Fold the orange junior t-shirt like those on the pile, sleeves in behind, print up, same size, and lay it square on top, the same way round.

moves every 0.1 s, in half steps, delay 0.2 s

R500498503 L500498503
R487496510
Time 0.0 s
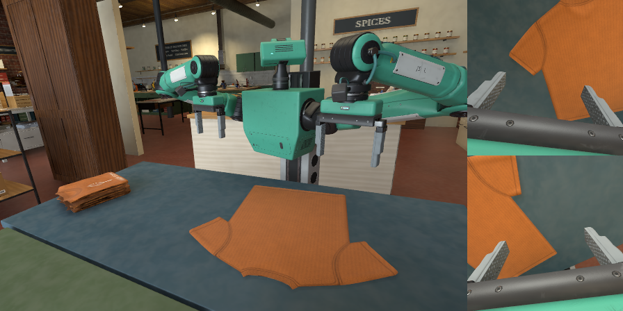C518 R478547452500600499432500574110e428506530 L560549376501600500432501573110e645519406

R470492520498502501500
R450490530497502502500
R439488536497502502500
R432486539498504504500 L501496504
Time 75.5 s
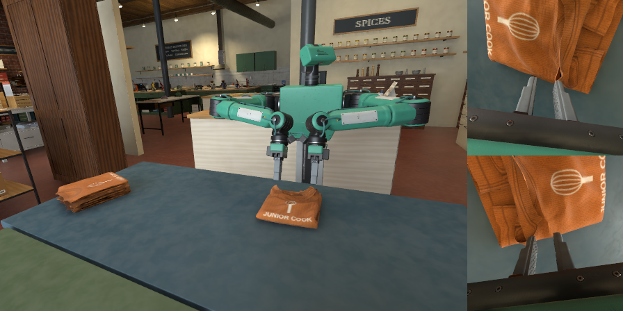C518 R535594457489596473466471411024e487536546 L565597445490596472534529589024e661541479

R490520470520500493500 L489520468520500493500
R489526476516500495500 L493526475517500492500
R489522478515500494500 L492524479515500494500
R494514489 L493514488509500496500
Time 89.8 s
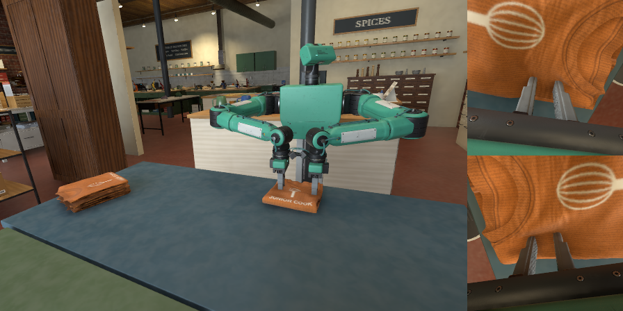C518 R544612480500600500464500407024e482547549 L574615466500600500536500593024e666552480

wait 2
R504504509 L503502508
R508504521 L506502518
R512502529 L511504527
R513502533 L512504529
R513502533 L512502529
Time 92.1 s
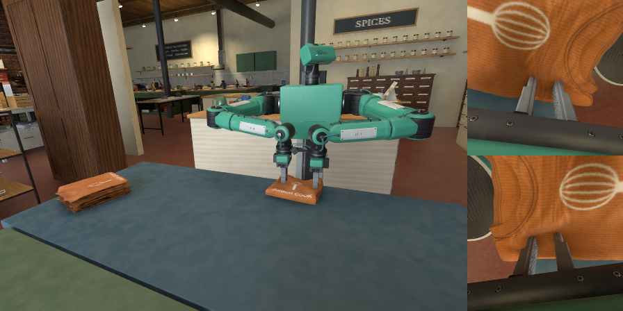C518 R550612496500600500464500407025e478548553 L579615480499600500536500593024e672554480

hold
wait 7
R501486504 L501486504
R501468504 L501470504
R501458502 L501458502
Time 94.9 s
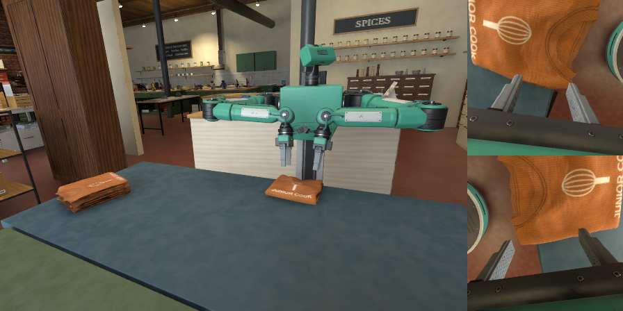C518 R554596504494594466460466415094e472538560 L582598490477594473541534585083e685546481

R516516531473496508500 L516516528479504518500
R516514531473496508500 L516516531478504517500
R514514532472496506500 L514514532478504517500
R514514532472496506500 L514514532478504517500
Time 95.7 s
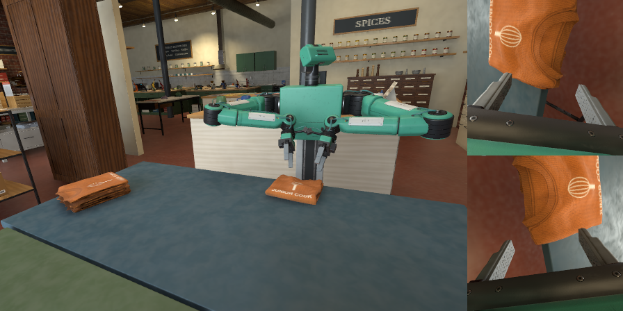C518 R559600516488572432467433434094e475547556 L588602502453572449532567566093e695557484

R502524506480498507500e514532489 L504524505481502512500
R502526506479498508500e515530486 L501524504481502512500
R502524506479496508500 L502522506481502512500
R503522508479496508500 L502522506481504512500
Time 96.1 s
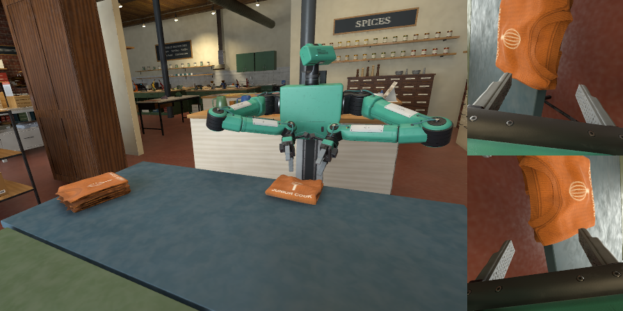C518 R560605518486560421473421445094e479553553 L589607504446560441527579555093e697566487

R503522508480498507500 L504524505481504512500
R503522508480498507500 L502522506481504512500
R502522506479496508500e511544502 L502522506480502513500
R502522506479496508500e504556512 L502520506478502511500
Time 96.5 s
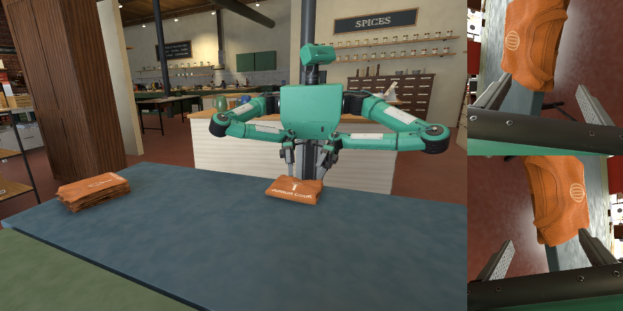C518 R561610519485547413478412457094e482560551 L590612505440547435521588543093e700574490

R501516504476498511500e502562516 L501516504477502513500
R500506503472498513500e503556518 L498506501475502514500
R500504500472498513500e502550519 L500504500472502513500
R500504500472498513500e501548522 L500502500472502513500
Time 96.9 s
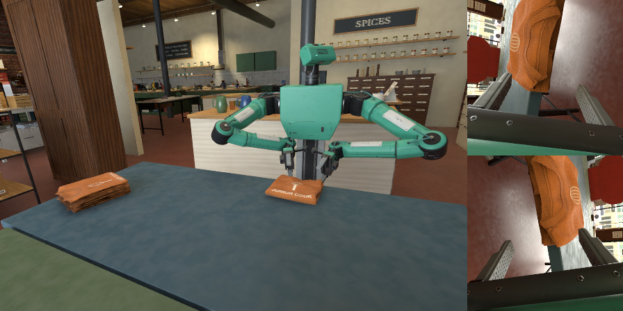C518 R561614520485531406486405471094e484572553 L590616506435530430513595529093e701581494

R500504503472498513500e500546523 L500504500472502513500
R500504503471498515500e500544523 L500502500471502515500
R498502501471498515500e499542526 L500504503471502515500
R500502503472498513500e498538527 L500502503472502513500
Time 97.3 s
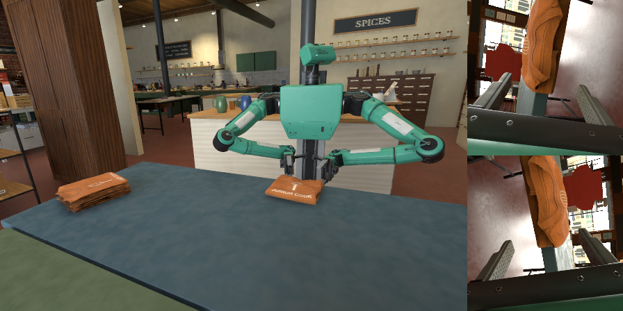C518 R561615520484510402495401491094e484581558 L590617505432510427504599509093e701586496

R500504503472498513500e497538530 L500504503472502513500
R501504504474498512500e498534527 L501502502474502515500
R501502504483498508500 L501502502484502509500
L501500502494500502500
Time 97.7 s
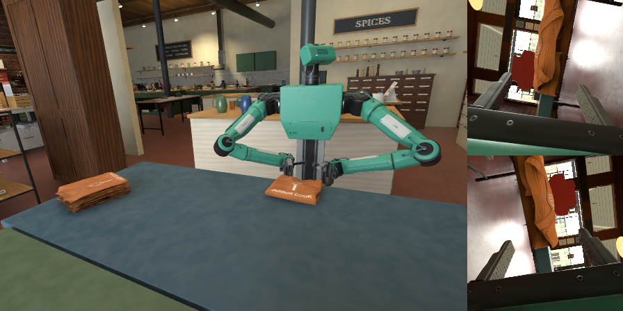C518 R561616520485489402505401511094e484590563 L590618506431488429494599489093e699590497

R501498502498500501500
L500498503
R499498498 L498498501
R497498490498500501500e494502509 L495498494497500502500
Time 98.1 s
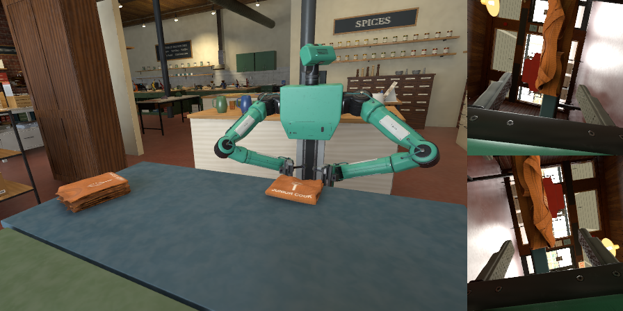C518 R561616520486483402507402516094e484590564 L590618506431483430492598484093e699590498

R496498481495500504500e492504513 L492496486495500504500
R495498476495500504500e492506513 L490496483494500502500
R493498475495500504500e494506512 L490496480494500502500
R495498474494500502500e496506511 L491496482494500502500
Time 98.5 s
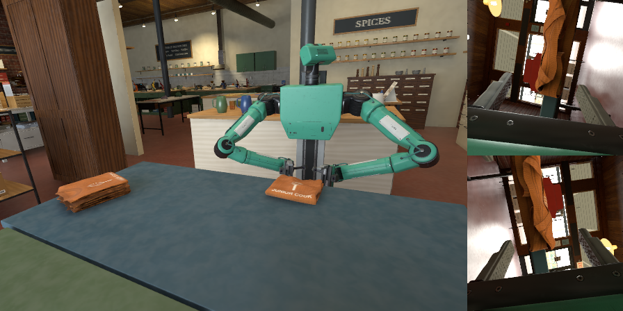C518 R561616517486481403509402518094e483591566 L589618504431481430490598482093e698590497

R496498475492500503500e497506510 L490496483494500502500
R494498479e494506512 L491498484
R494500485497500502500e492508516 L491498484497500502500
R490498487e492506516 L492498486
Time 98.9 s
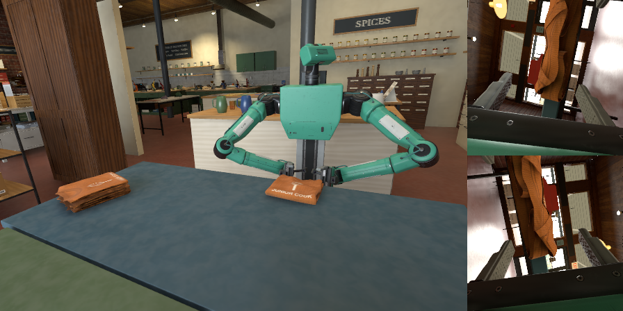C518 R560616512487477404511403522094e482592567 L587617500432477431489597479093e697589496

R493498488498500501500e492506516 L492498486
R492498486498500501500e494506515 L493498488497500500500
R492498486498500501500e494506515 L493498488
R492498486498500501500 L492498486498500501500
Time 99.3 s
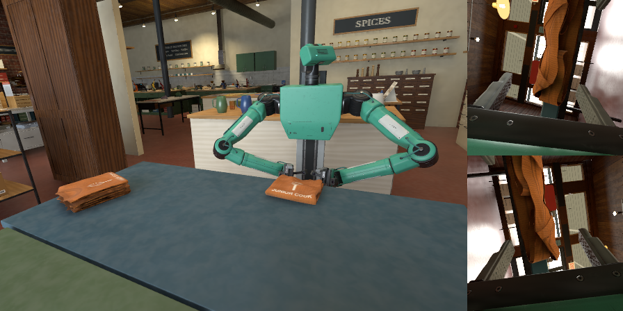C518 R558616508487475404512403523094e481594571 L585617496432475431488597477093e696588495

R493498488498500501500 L493498488498500501500
L497498492
hold
hold
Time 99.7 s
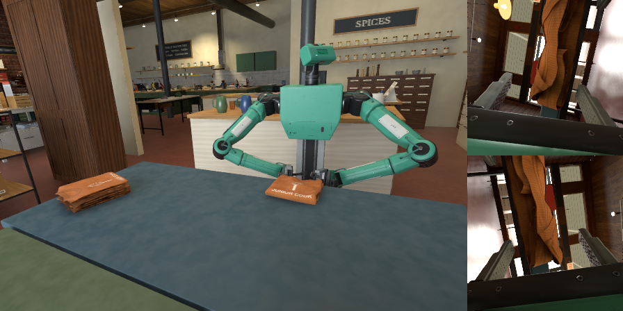C518 R557616505487474404513404524094e480594572 L583617493432474432488596475093e695588495

hold
hold
R500494500 L500494503
R501490502 L501490504
R500486503 L501486504e496492495
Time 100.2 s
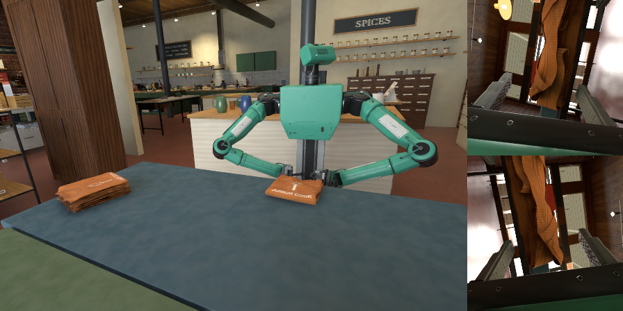C518 R557615505487474404513404524094e480594572 L583617493432474432488596475093e695588495

R500486503 L502486503
R500486500 L500486503
R501486502 L501488502
R501486502 L500488500
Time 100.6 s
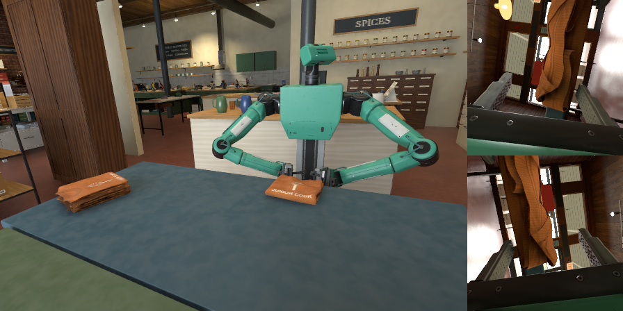C518 R556613505487474404513404524094e479593572 L584615493432474431488596475093e695586494

R500486503 L500488500
R501486502 L500488503
R501498502 L500498503
hold
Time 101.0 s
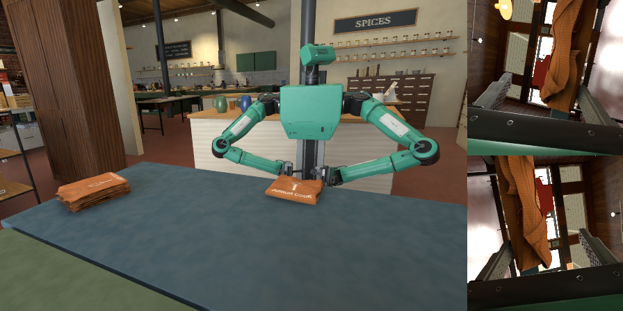C518 R557611505487475404513404523095e479592572 L584613493432474431488596476094e696586494

hold
hold
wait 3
R500498503 L501498504
R502498506 L502498506
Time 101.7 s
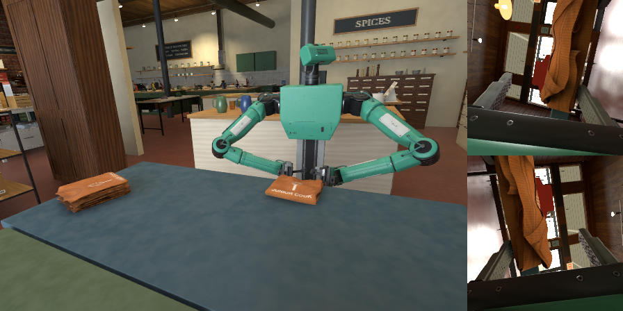C518 R557611505487474404513404524094e479593572 L584613493432474431488596475094e696586494

R504496509 L503498508
R504492509 L502494506
R501498502 L501498502
R500498503
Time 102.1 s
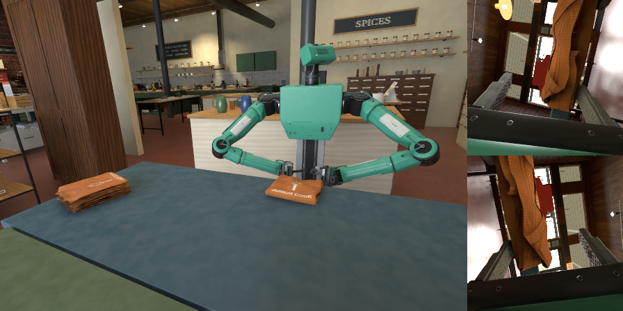C518 R557611506487474404513404524095e479593573 L584613494432474431488596476093e696586494

L501500502
hold
L500498503
hold
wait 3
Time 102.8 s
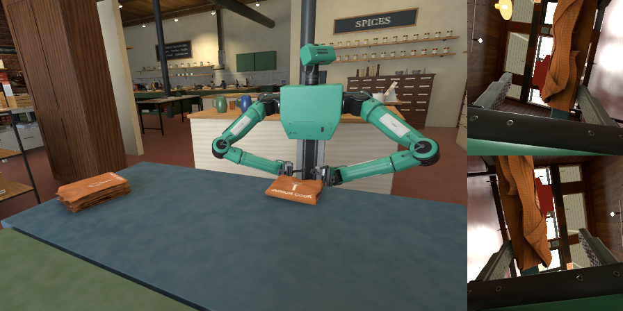C518 R557611506487474404513404524094e479593573 L584613494432474431488596475093e696586494

R501498504
R504498509498500501500 L501498504
R505500514
hold
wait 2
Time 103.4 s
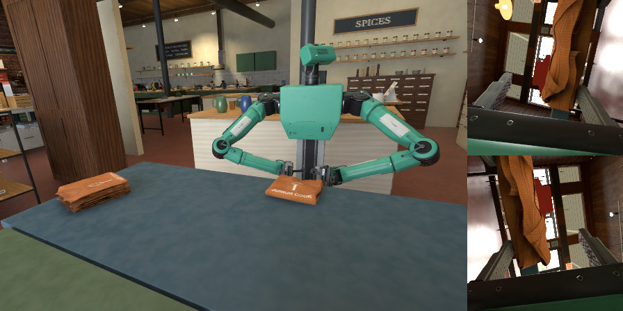C518 R558612507487474404513404525094e479594573 L584613494432474432488596475093e696586494

R501498502 L501498502
R501494502 L501494502
R501490502 L502492503
R501486502 L500488503
R500486503 L500488503
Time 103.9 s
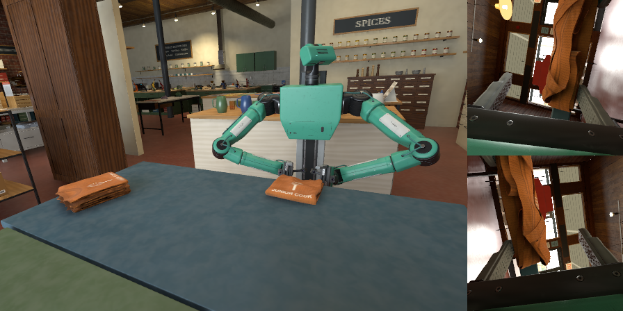C518 R558611507487474404513404525094e479593573 L584612494432474432488596475093e696586494

R500486503 L501486502
R501486502 L502486503
R501490502
hold
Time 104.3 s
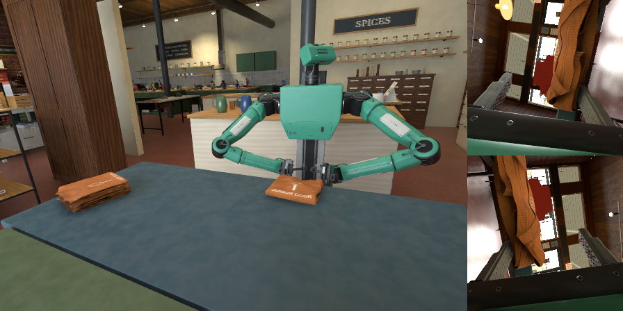C518 R558608507487474404513404525094e478593573 L584610495432474431488596475093e697585494

R498498501 L501498502
hold
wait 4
R502496506 L502496506
R506494511 L504494512
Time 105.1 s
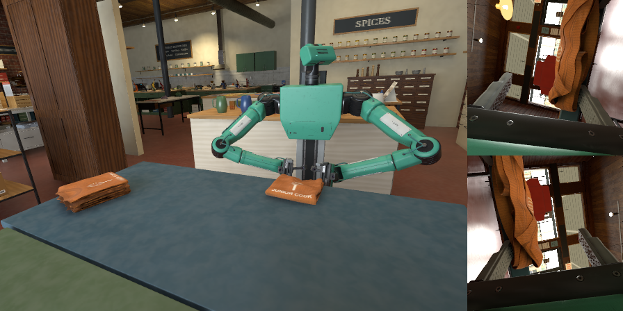C518 R558608507487474404513404525094e478592573 L584609495432474431488596475093e697585494

R507492512 L505492514
R507490512 L505490514
R504486512e499494496 L506486511
R503484510 L504484509
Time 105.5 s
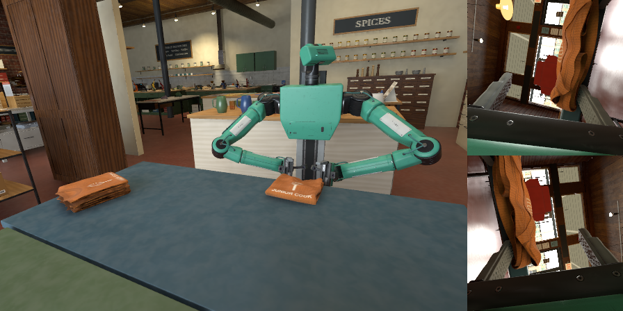C518 R559607509487474404513404525094e478593573 L585608497432474431488596475093e698585494

R502484506 L502484506
R502486503 L501486504
R501490502 L501490504
hold
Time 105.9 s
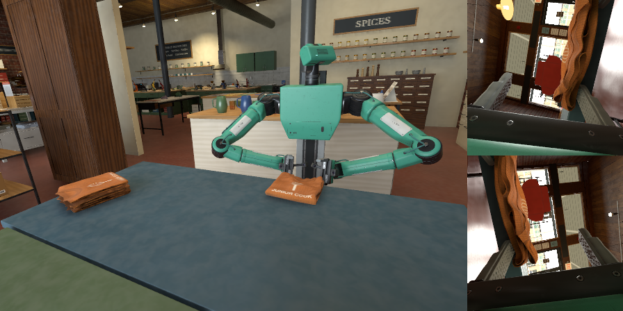C518 R559604510487474404513404525094e478592573 L586606498432474431488596475093e699585494

hold
R500498503
hold
R500498500 L499498498
R498498497 L496498495e495492494
R497498492 L497498492
R494498492 L494498492
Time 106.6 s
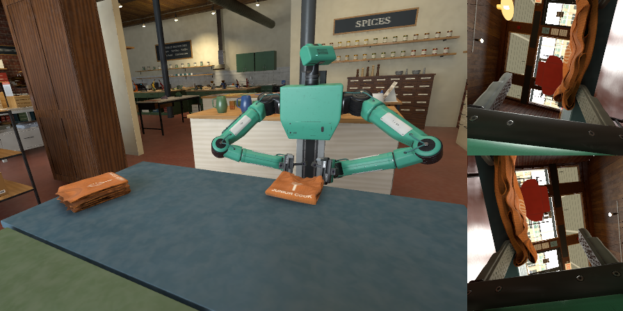C518 R559603510487474404513404525094e478592573 L586605498432474431488596475093e699584494

R495498494 L494496492
R495498494 L495496494
R497498492 L497498492
R497498492 L497498492
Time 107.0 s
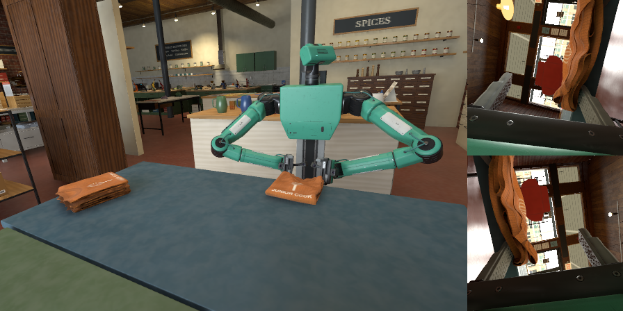C518 R558603508487474404513404525094e477591573 L585605496432474431488596475093e698583493

R496498495 L497498492
R499498498
R501498502 L501498502
hold
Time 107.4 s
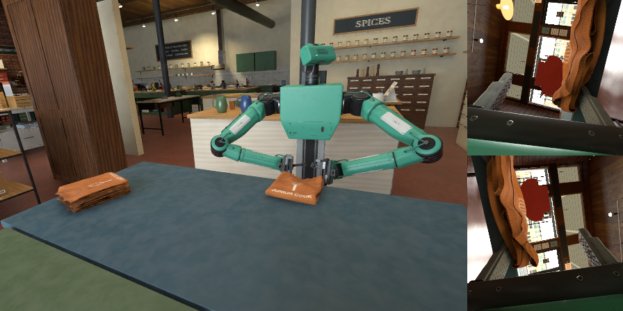C518 R557603507487474404513404525094e477590573 L584605494432474432488596476093e698583493

hold
L500498503
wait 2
R501506504500500500494 L501504502498500501494
R501512504 L501512504
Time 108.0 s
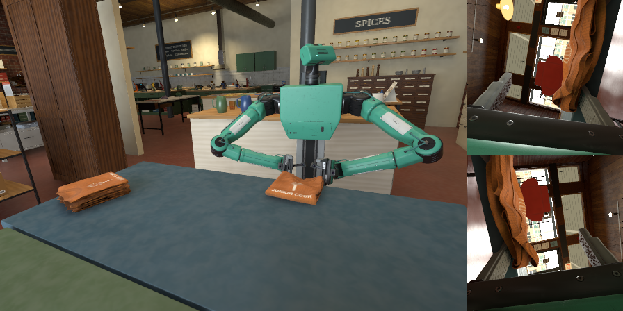C518 R557603507487474404513404525094e477590573 L584605494432474431488596475093e698583493

R501516504 L500518503500500500494
R501516502500500500494 L500516503
R501516502 L501514502500500500494
R500514503500500500494 L501514502
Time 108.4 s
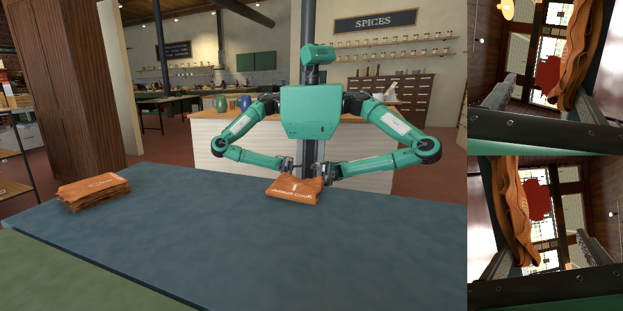C518 R558606507487474404513404525082e478592573 L584608494432474432488596475082e697585494

R500508503 L501508502500500500494
R498502501500500500494
L501498502500500500494
R501498502500500500494
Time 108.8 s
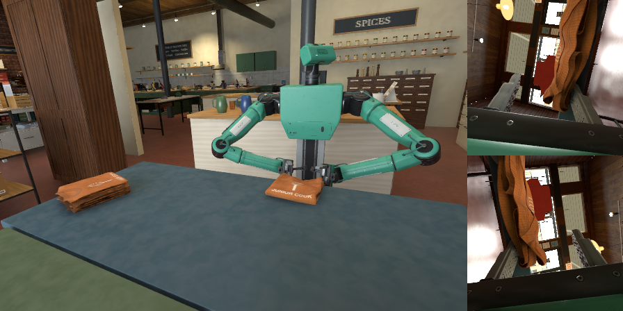C518 R558608507487474404513404525070e478593574 L584610495432474432488596475070e697586495

L501498502500500500494
R501498502500500500494
R500500503 L498498501500500500493
R498504501500500500493 L498502501
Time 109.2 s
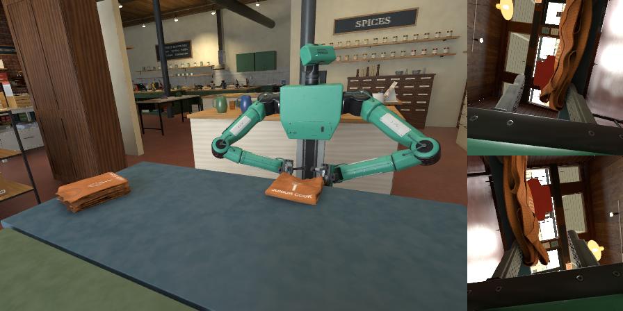C518 R558608507487474404513404524058e478593574 L584610495432474432488596475058e697586495

R498508501 L500506500500500500493
R500508500499500498493 L500510500
R500510500 L499510498500500500493
R499510498498500501493 L499510498
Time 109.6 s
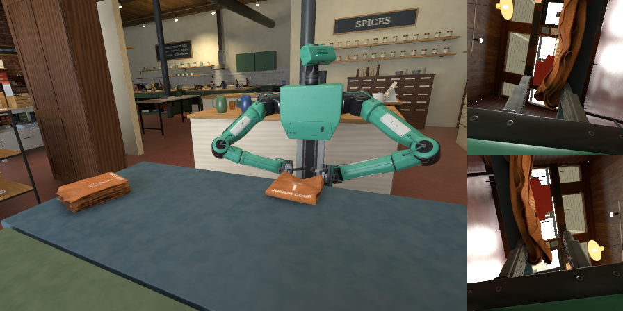C518 R557610507487474404513404524044e478594574 L584611494432474432488596476044e697586495

R499508498 L500508500500500500493
R500502500500500500493
L500500503500500500493
R500498503500500500493
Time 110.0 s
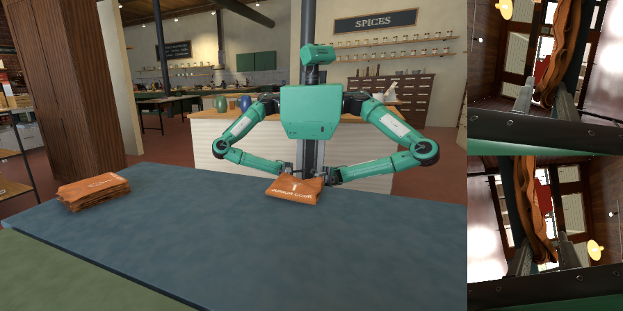C518 R557612506487473405513404525030e479594574 L584613494432474431488596476030e697587495

L500498503499500498493
R501498502500500500493
R501498502 L501498502498500501493
R501498502500500500494 Le495496496
